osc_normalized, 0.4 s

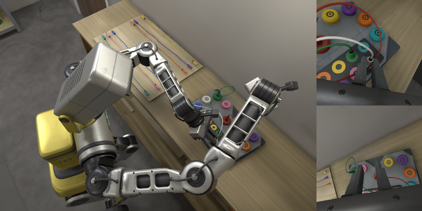R 635 -149 241, 45 30 -84, 14 -95 -26, 24. L 487 -170 60, 50 -47 -73, -69 -73 0, 11. Base. Camera 157 -435 928, 17 48 -86, 94 -35 -1

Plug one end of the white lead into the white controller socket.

[-0.001, 0.001, 0.002, 0.000, 0.000, 0.000, -0.12, -0.004, 0.002, 0.001, 0.000, 0.000, 0.000, 0.53, 0.000, 0.000, 0.000]
